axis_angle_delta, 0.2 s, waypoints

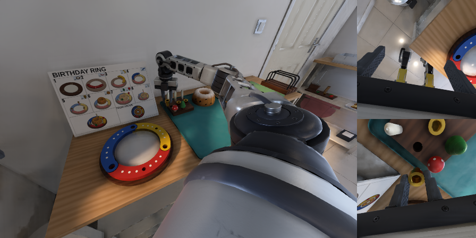R 473 -500 94, 0 0 -100, -90 -44 0, 28. L 465 91 235, 0 0 -100, 0 -100 0, 110. Base. Head -54 40. Camera 89 -69 438, 45 -62 -64, -81 -58 0

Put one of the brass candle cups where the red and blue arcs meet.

right position: -0.9 5.6 0.5; rotation: 0.81 0.58 0.07 0.4; gripper: 1.8
left position: 0.0 0.0 0.0
base: 0.0 0.0 0.0
